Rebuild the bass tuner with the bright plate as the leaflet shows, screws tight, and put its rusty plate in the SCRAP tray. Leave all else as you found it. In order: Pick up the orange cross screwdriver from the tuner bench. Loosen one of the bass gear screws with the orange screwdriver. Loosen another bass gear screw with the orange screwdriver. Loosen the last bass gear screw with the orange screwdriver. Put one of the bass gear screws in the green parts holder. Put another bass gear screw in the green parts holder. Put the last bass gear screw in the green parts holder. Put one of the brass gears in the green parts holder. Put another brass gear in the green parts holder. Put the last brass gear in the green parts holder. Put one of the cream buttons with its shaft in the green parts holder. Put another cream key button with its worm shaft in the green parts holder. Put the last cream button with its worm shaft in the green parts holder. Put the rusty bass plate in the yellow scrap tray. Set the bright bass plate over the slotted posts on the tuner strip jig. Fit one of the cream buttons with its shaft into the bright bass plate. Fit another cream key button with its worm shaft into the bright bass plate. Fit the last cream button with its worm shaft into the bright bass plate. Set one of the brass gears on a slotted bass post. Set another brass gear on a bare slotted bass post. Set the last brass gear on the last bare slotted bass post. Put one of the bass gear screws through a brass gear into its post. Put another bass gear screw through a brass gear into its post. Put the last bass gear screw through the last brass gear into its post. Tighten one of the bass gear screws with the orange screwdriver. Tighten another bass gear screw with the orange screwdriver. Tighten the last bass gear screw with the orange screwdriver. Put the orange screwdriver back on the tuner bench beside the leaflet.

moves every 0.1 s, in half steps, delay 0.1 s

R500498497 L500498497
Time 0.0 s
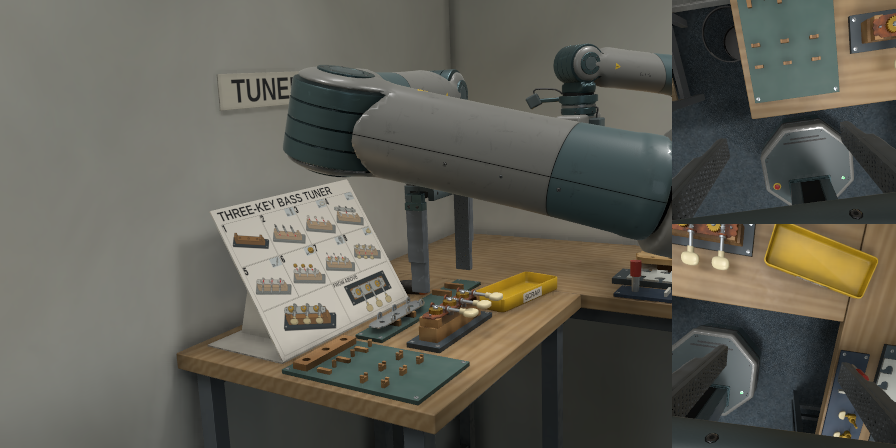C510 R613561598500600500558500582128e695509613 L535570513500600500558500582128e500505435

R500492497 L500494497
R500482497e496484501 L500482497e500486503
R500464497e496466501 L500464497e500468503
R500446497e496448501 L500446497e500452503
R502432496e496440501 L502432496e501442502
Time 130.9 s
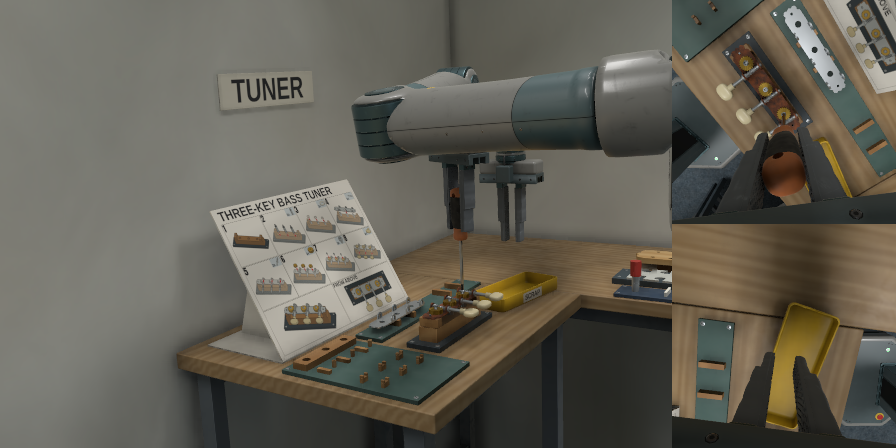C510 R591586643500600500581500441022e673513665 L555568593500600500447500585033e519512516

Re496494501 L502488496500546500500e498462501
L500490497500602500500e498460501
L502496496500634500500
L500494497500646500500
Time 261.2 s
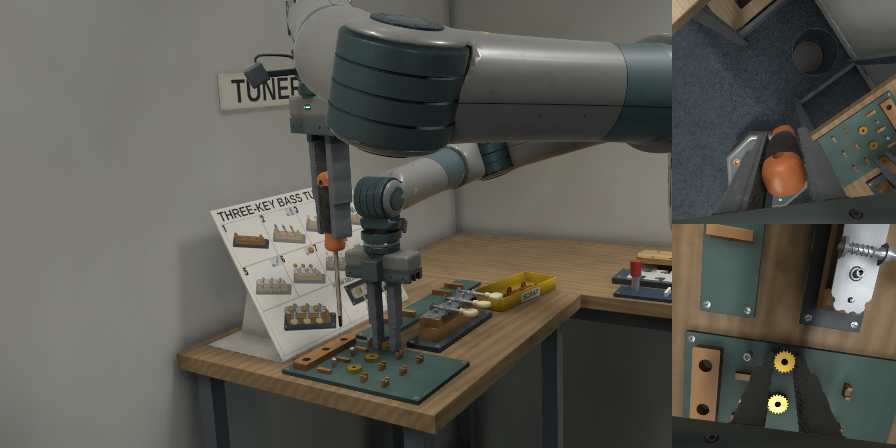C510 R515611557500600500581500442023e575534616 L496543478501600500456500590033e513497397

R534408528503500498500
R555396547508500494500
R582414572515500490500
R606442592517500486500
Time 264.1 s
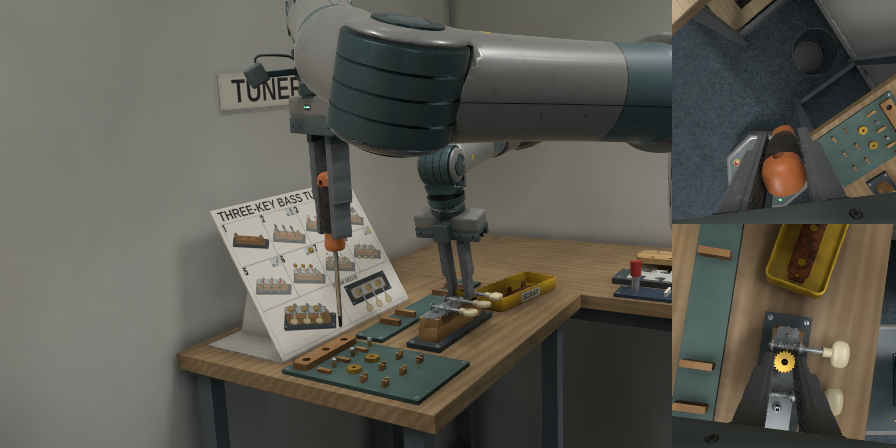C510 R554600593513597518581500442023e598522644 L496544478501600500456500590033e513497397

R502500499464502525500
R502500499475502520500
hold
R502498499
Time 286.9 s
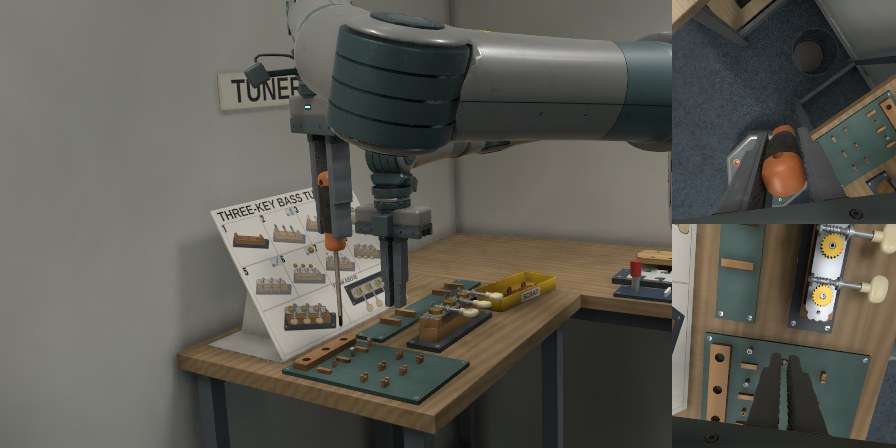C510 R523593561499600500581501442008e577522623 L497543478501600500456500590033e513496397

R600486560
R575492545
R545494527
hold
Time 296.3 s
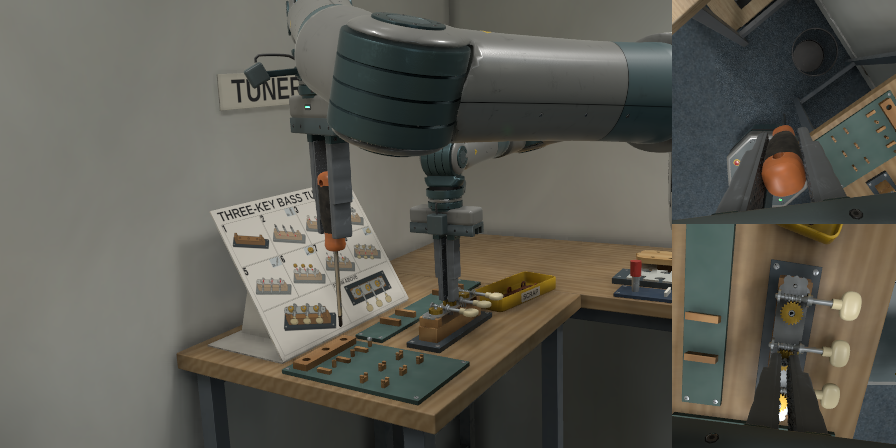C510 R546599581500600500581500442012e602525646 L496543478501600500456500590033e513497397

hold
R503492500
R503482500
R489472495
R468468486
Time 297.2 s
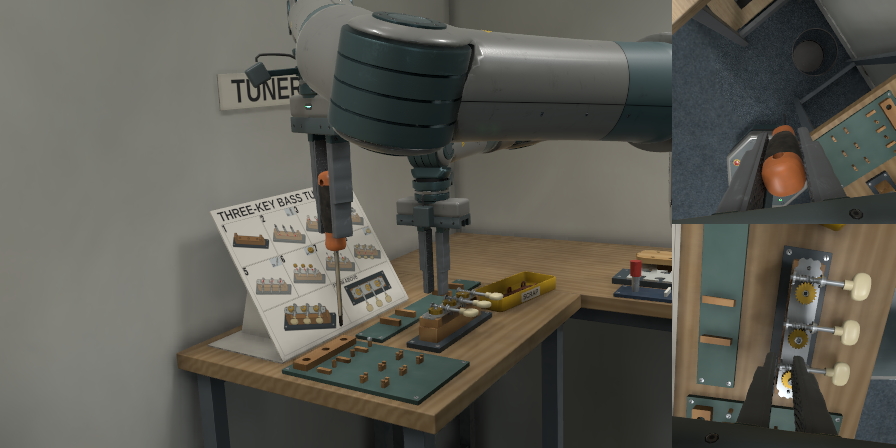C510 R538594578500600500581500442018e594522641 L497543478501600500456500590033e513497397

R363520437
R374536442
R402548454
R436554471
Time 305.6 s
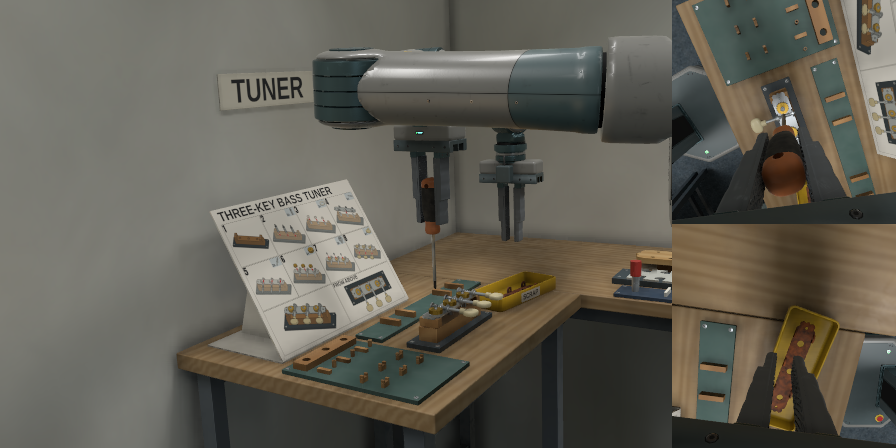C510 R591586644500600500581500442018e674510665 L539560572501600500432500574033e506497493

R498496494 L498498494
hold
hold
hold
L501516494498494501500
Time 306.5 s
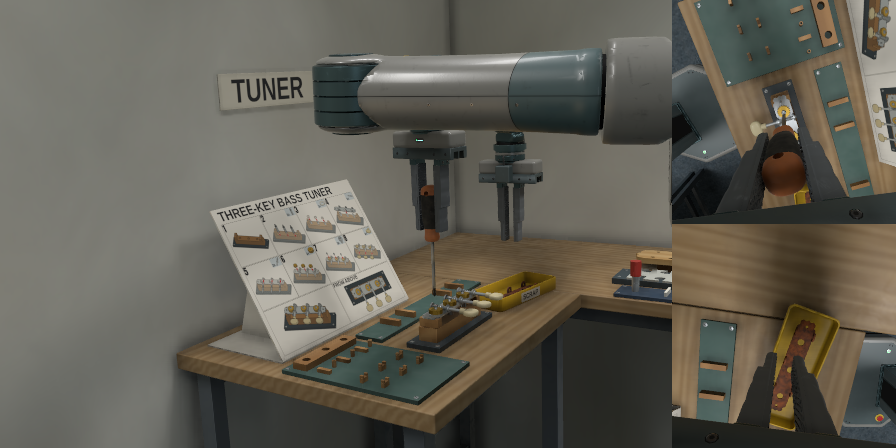C510 R591586644500600500581500442018e673510665 L539564571500600499429501571033e506500493

L502520496500506500500
L502512496500546500500
L500506497500592500500
L500506497500628500500
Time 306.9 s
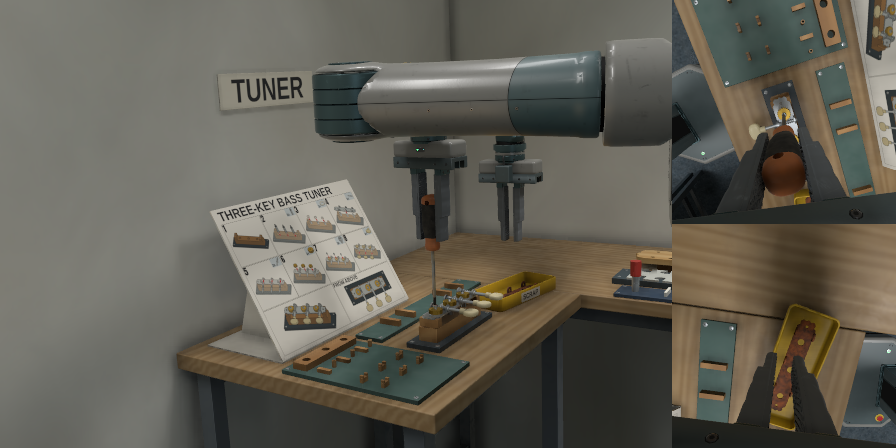C510 R591586644500600500581500442018e673510665 L539567571500600499432500574033e506502493

L500506497500644500500e500506500
L500504497500650500500
L500504497501652502500
L500504497501652502500
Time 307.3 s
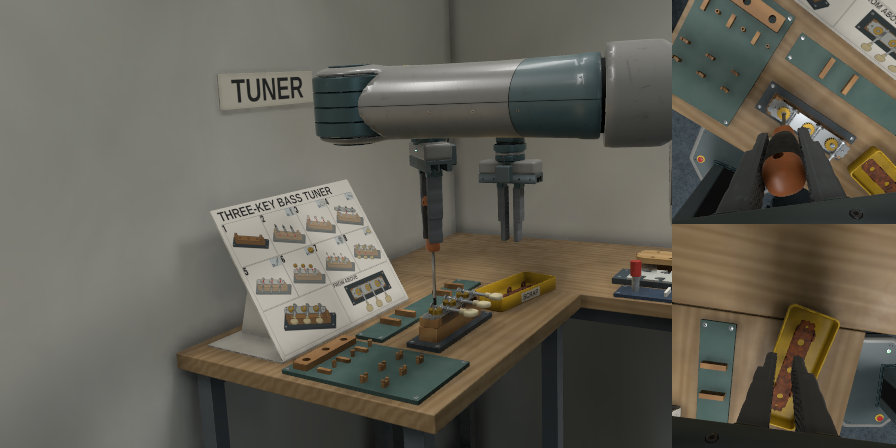C510 R591586644500600500581500442018e673510665 L539568571500600500499500600033e505503493

L500504497501652502500e500506500
R500498497 L500504497500652500500
L500504497500652500500
L500502497500652500500e501504504
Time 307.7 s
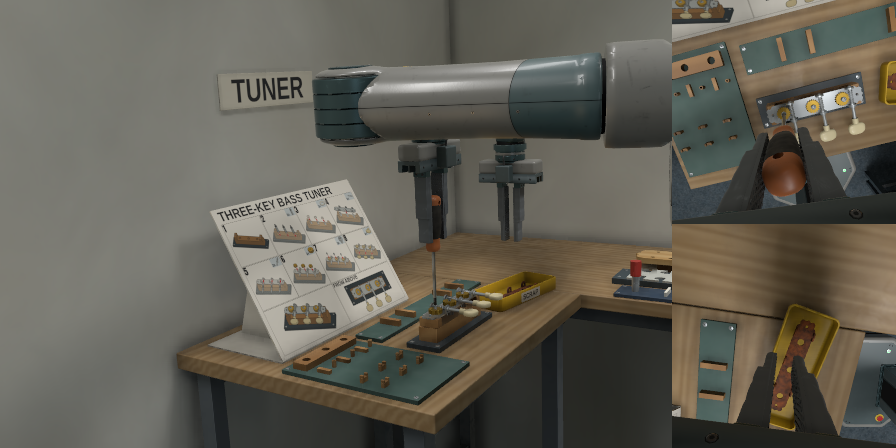C510 R591586644500600500581500442018e673510665 L539568571500600500574500567033e505503492

L500502497501652502500
L500502497501652502500
L500502497501652502500
L500502497500652500500
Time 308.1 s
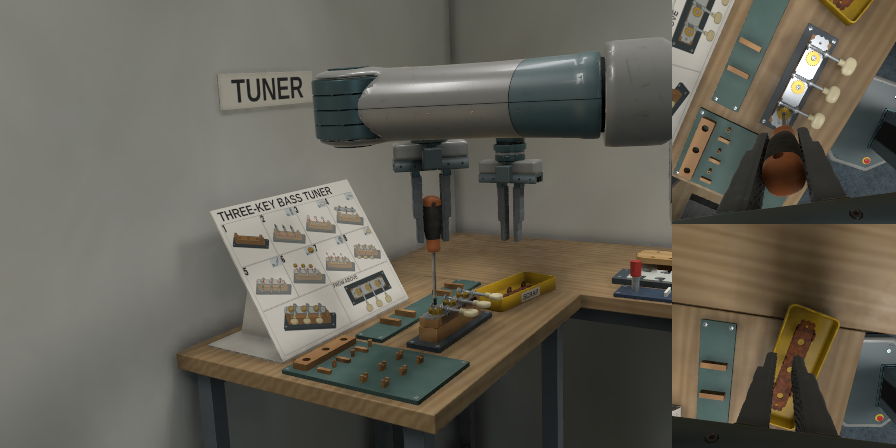C510 R591586644500600500581500442018e673510665 L539568571500600500599500489033e505504492

L500502497500652500500e501502504
L500502497500652500500
L500502497500652500500
L502502496500652500500
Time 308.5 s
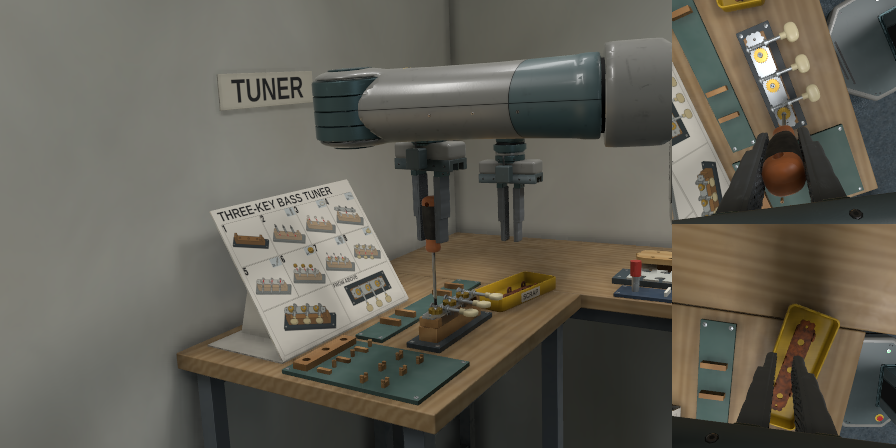C510 R591586644500600500581500442018e673510665 L539568571500600500558500418033e505504492

L502502496500652500500
L501502494500652500500e498504501
L499502496500652500500
L499502496500652500500
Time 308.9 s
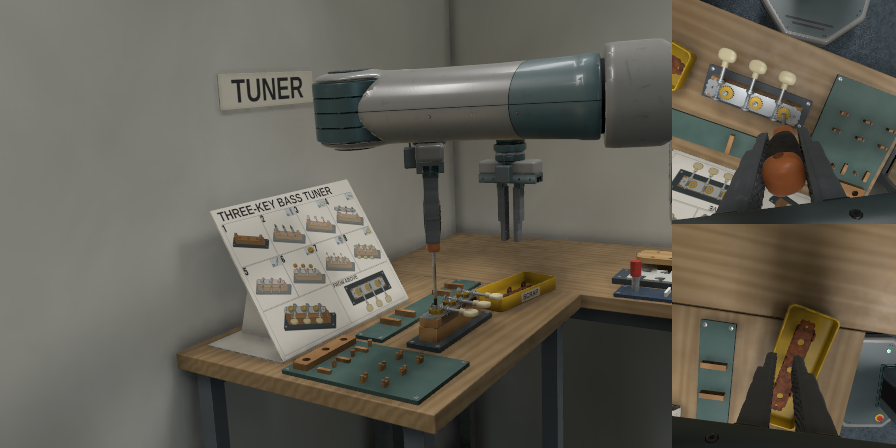C510 R591586644500600500581500442018e673510665 L539568571500600500477500403033e505504493

L499502496500652500500e500504503
L500502497500652500500
L500502497500652500500
L500502497500650500500e501500504
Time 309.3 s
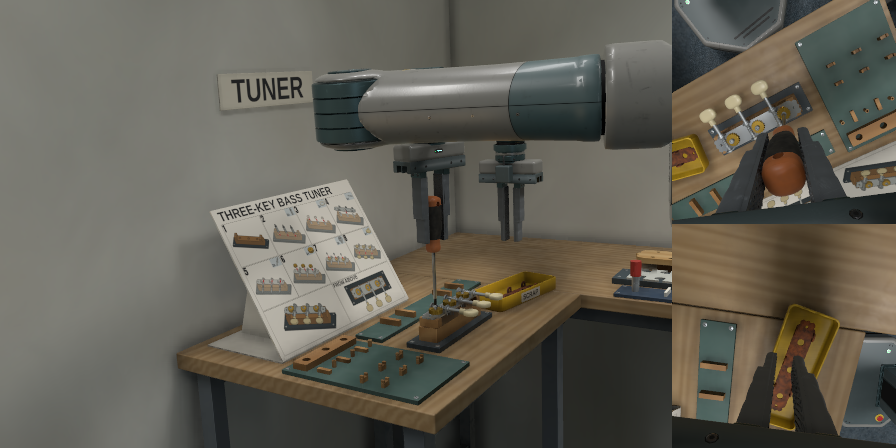C510 R591586644500600500581500442018e673510665 L539568571500600500412500452033e505504492

L499498496498618501500
L499490496498572501500
L499488496500498500500
L500488497500430500500
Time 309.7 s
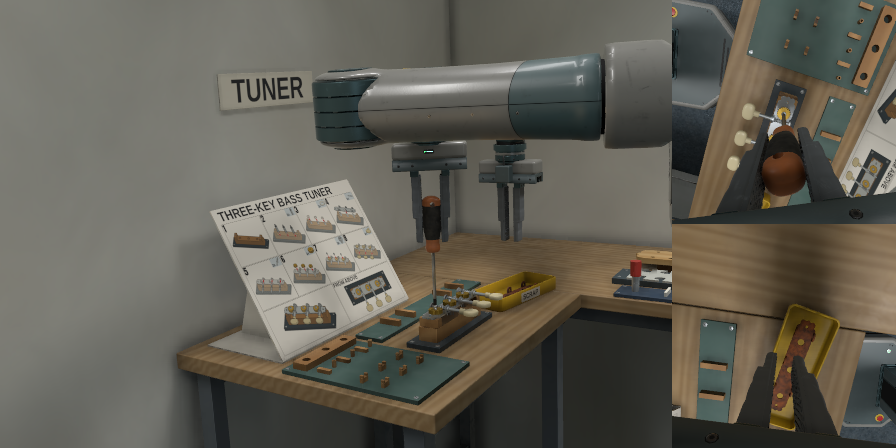C510 R591586644500600500581500442018e673510665 L539568571500600500402500520033e505504493

L502492496500382500500
L502496496500360500500e500498500
L502498496500352500500
L500498497500350500500
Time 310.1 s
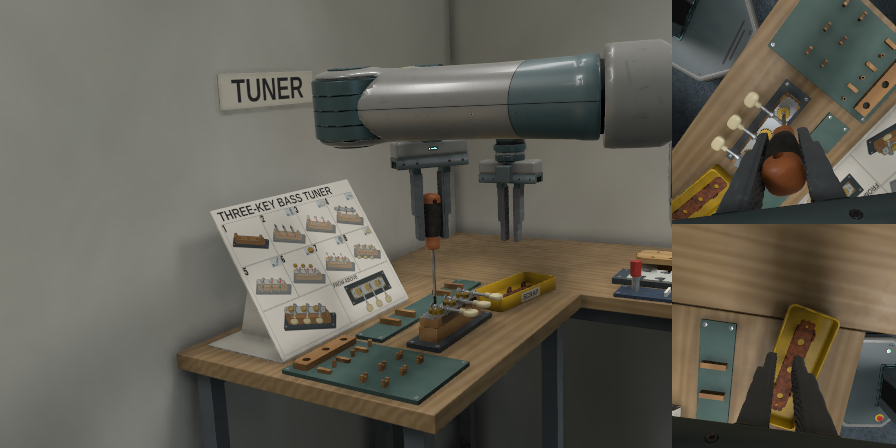C510 R591586644500600500581500442018e673510665 L539567571500600500404500471033e505504493

L500498497500348500500e500498500
L500498497500348500500
L502498496500348500500
L502498496500348500500e501494502
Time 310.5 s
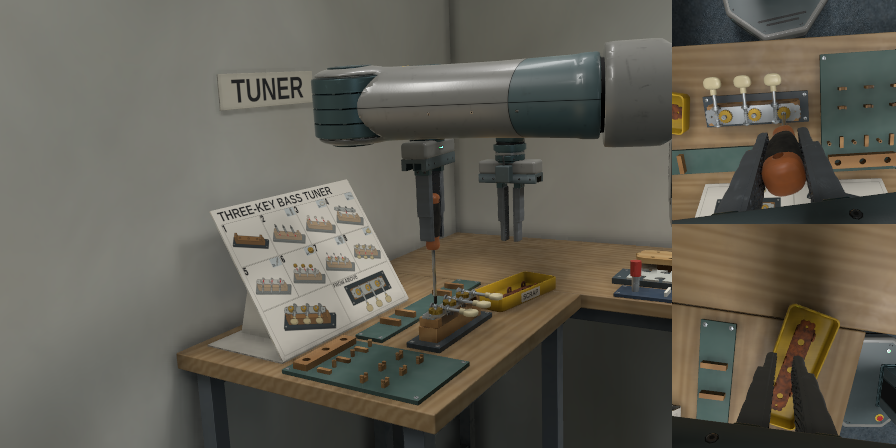C510 R591586644500600500581500442018e673510665 L539567571501600500458500409033e505503492

L503498498500348500500
L502498499500348500500
L502496499500348500500
L500496497500348500500
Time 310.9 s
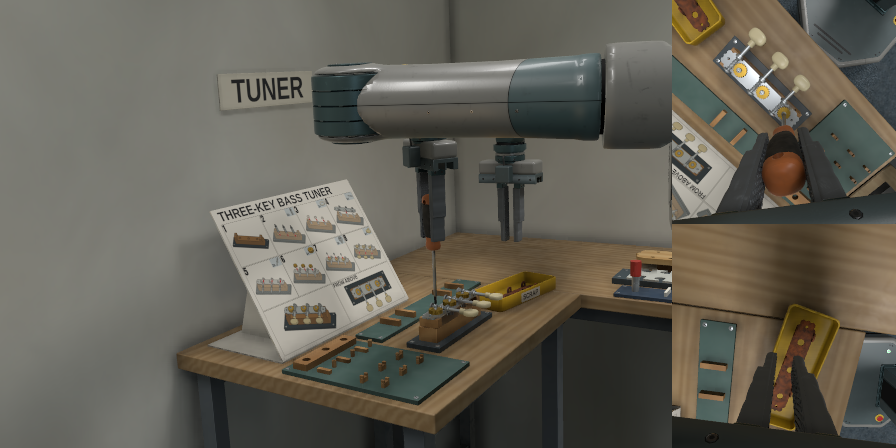C510 R591586644500600500581500442018e673511665 L539567571500600500540500408033e505502492

L500498497500348500500e501492502
L500498497500348500500
L500498497500348500500
L502498496500348500500
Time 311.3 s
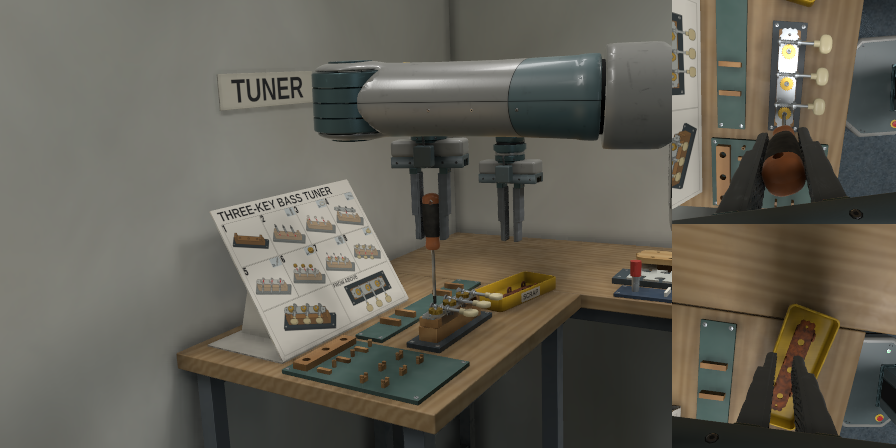C510 R591586644500600500581500442018e673511665 L539567571500600501595500470033e505501492

L502498496500348500500
L500498497500348500500
L500498497500348500500
L500498497500356500500e500492500
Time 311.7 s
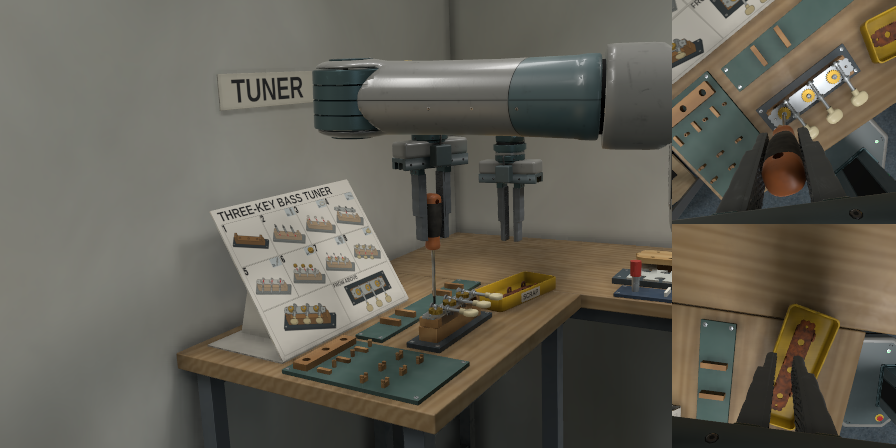C510 R591586644500600500581500442018e673511665 L539567571499600500586500552033e506501493

L502498496502372499500
L500502497502408499500
L500508497502446499500
L500510497
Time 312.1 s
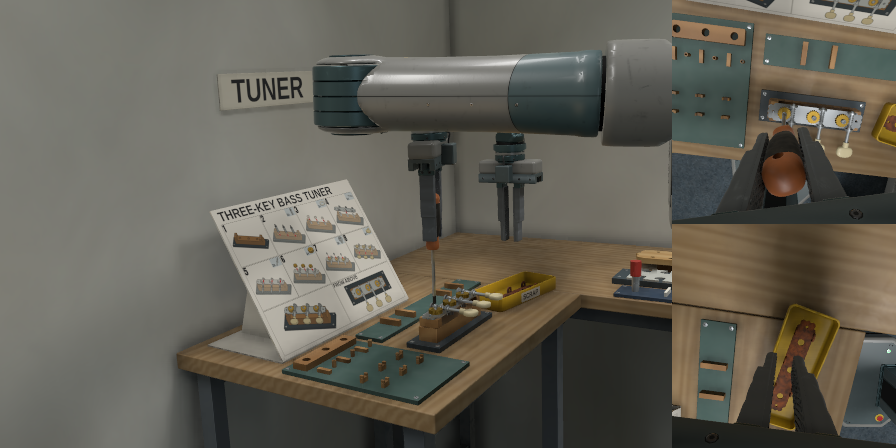C510 R591586644500600500581500442018e673510665 L539567571500600500529500596033e506500492

hold
hold
hold
L500502497500546503500
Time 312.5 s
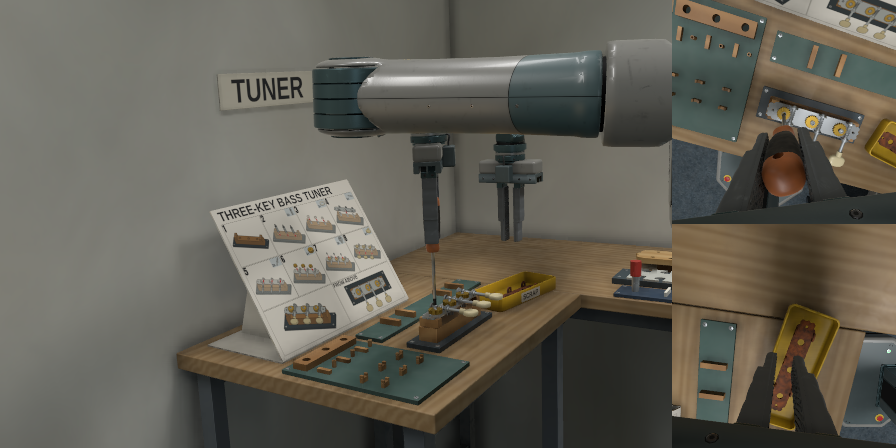C510 R591586644500600500581500442018e673510665 L539568571500600500519500598033e505500492

L500502497501592502500
L500502497501630502500
L500502497500644500500
L500502497500648500500e502504506
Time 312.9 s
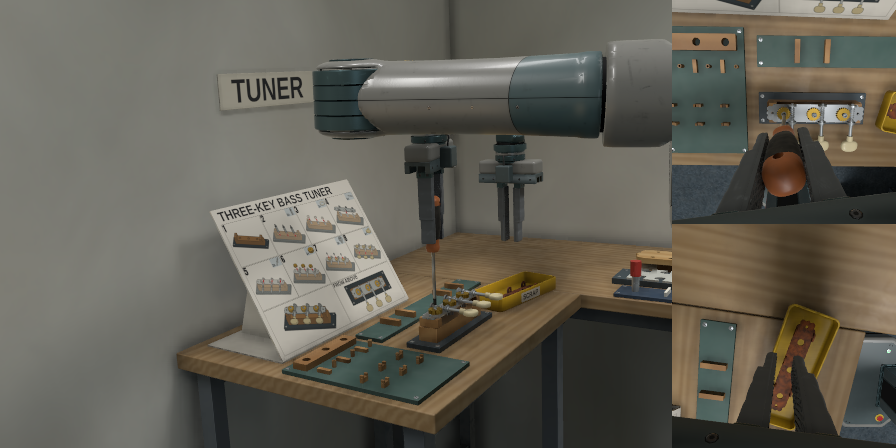C510 R591586644500600500581500442018e673510665 L539568571500600500554500584033e505501492

Re496496501 L500502497501650502500
L500502497501650502500
L502502496501650502500e500508500
L500502497501650502500
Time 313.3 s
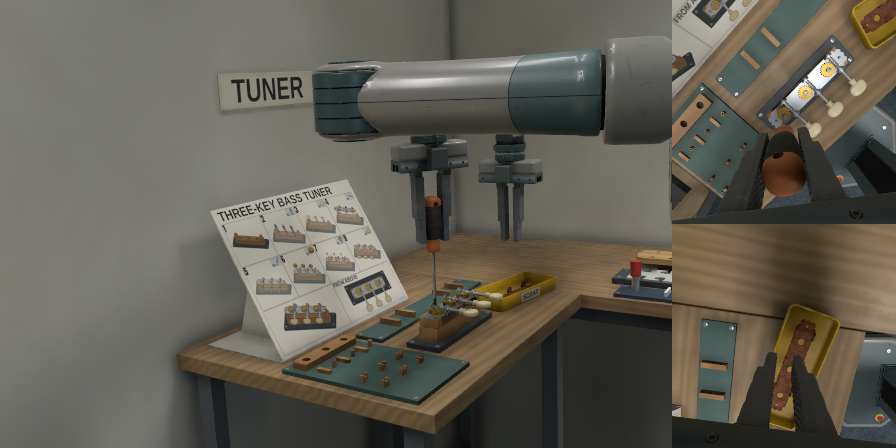C510 R591586644500600500581500442018e673510665 L539568571500600500598500518033e505502492

L500502497500650500500
L499502496500648500500e500502500
L499502496500648500500
L499502496500648500500
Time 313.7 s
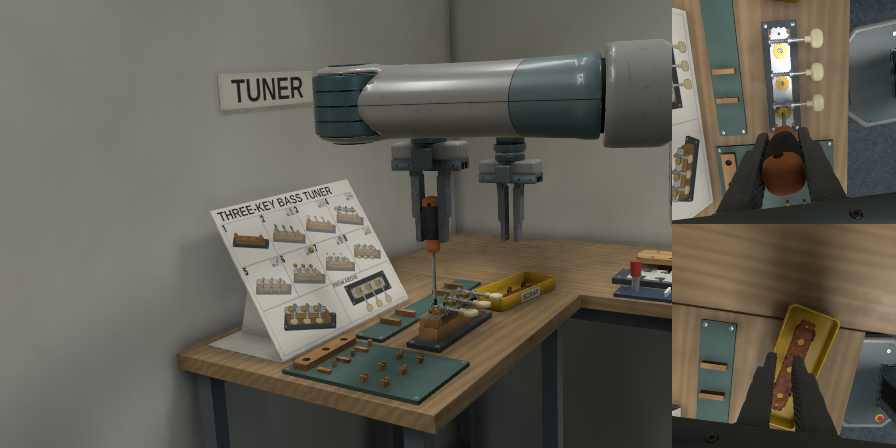C510 R591586644500600500581500442018e673510665 L539568571500600500580500440033e505503492

L500502497501650502500
L500502497500650500500
L500502497500650500500e500502500
L500502497500648500500
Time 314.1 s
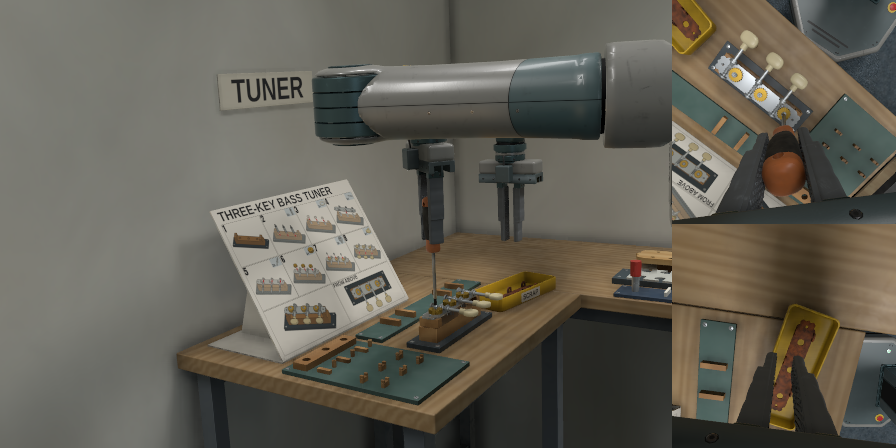C510 R591586644500600500581500442018e673510665 L539568571500600500510500401033e505503492

L500502497500648500500
L502502496500648500500
L502502496500650500500
L499502496500650500500e500504500
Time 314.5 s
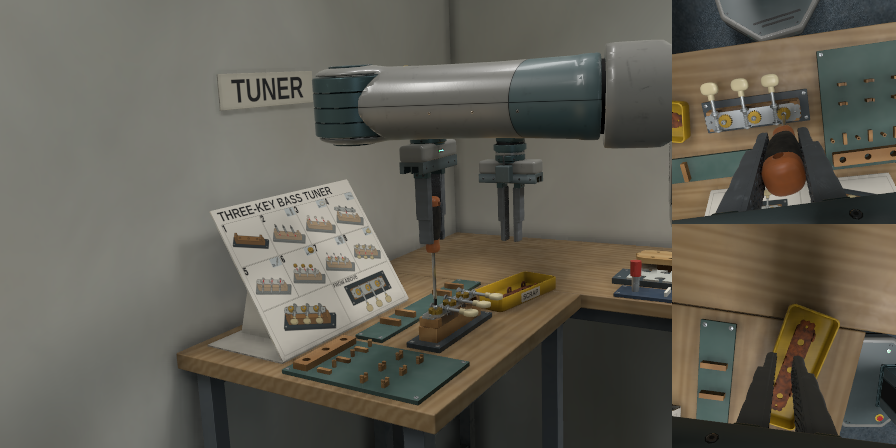C510 R591586644500600500581500442018e673510665 L539568571500600500434500425033e505503493

L499502496500650500500
L499502496500644500500
L500496497500608500500
L500490497500558500500
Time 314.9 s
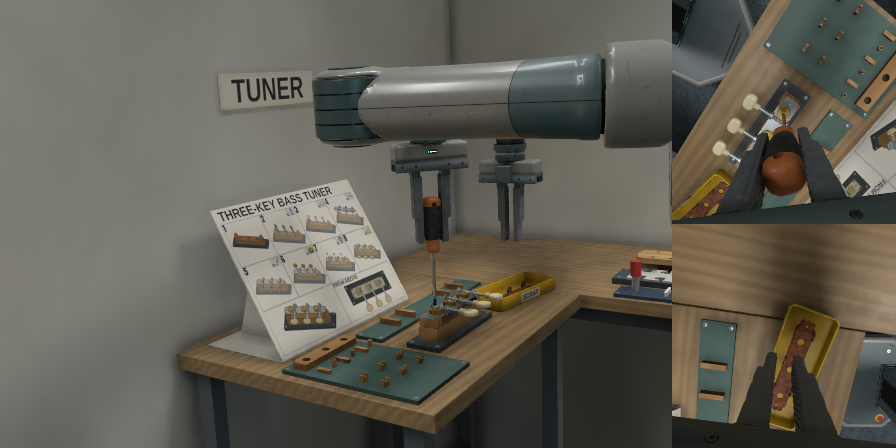C510 R591586644500600500581500442018e673510665 L539568571500600500400500497033e505503492

L500488497500484500500
L502488496500420500500e501486502
L502494496500376500500
L502496496500356500500
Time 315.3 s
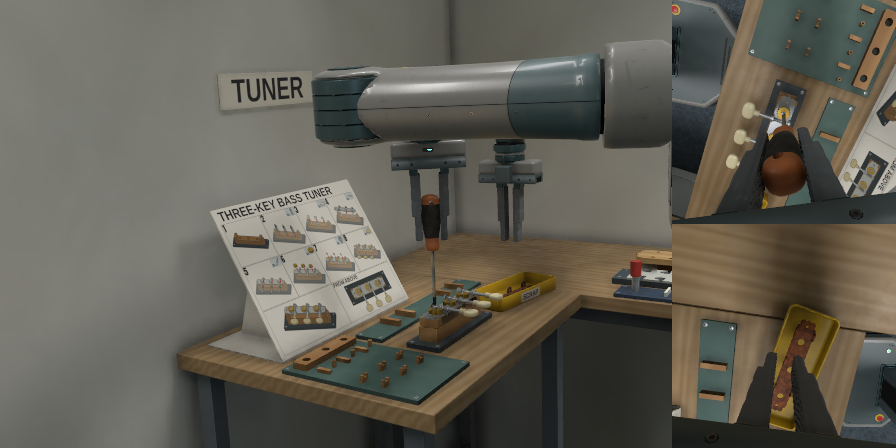C510 R591586644500600500581500442018e673510665 L539567571501600500400501506033e505503492

L502498496500350500500
L500498497500348500500
L500498497500348500500
L500498497500348500500e501492502
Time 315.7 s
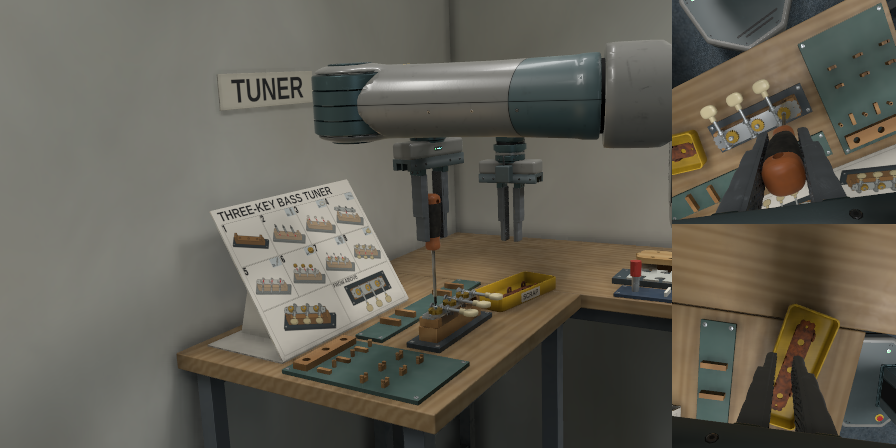C510 R591586644500600500581500442018e673510665 L539567571501600500427501432033e505502492

L502496496498348501500
L502496496498348501500
L502496496500348500500
L500498497500348500500
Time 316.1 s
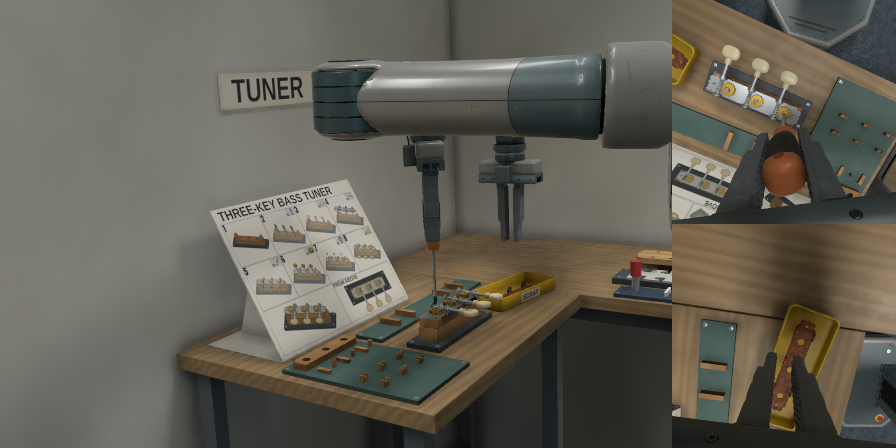C510 R591586644500600500581500442018e673510665 L539567571500600500503500400033e505501492

L500498497500348500500
L500498497500348500500e501494502
L502498496500348500500
L502498496500348500500
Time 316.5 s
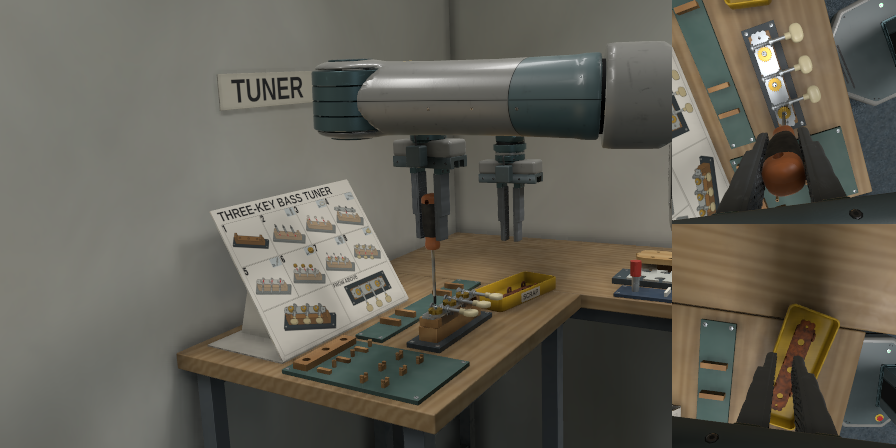C510 R591586644500600500581500442018e673510665 L539567571500600500577500436033e505501492

L503498498500348500500
L502498499500348500500
L502498499500348500500e503494508
L500498497500346500500
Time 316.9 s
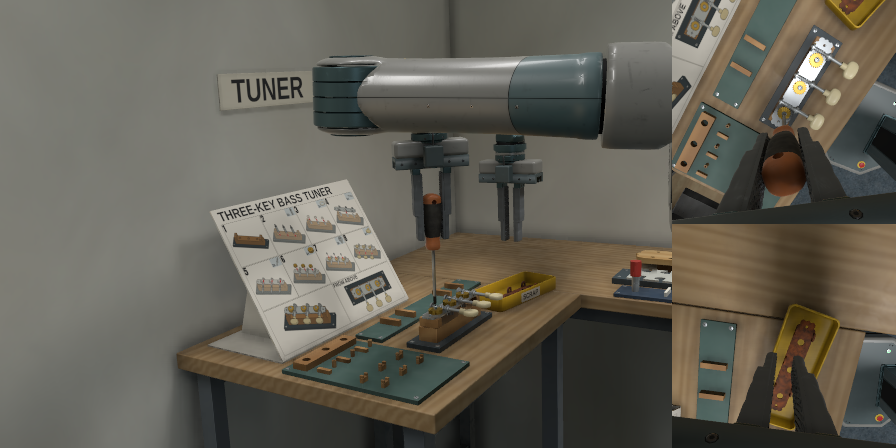C510 R591586644500600500581500442018e673511665 L539567571500600500599500516033e506500492

L500498497500348500500
L500498497500360500500e500496500
L500498497500378500500
L500502497500416500500
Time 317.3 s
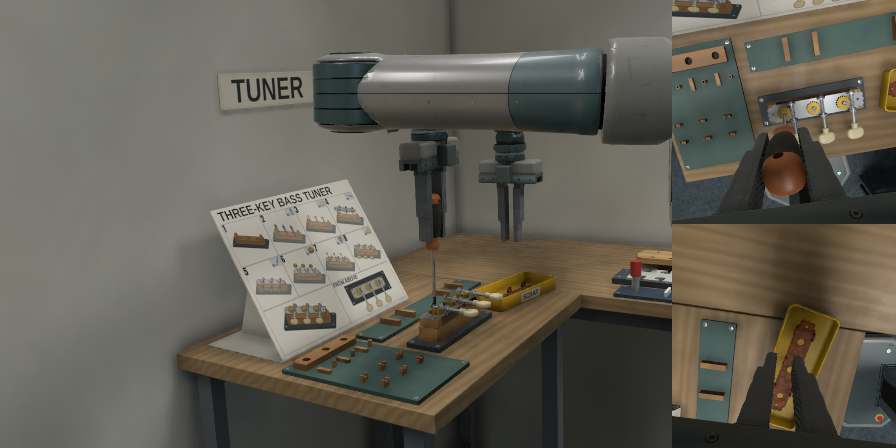C510 R591586644500600500581500442018e673510665 L539567571500600500554500584033e506499493

L502510496500454500500
L502510496
hold
L499502496501498502500
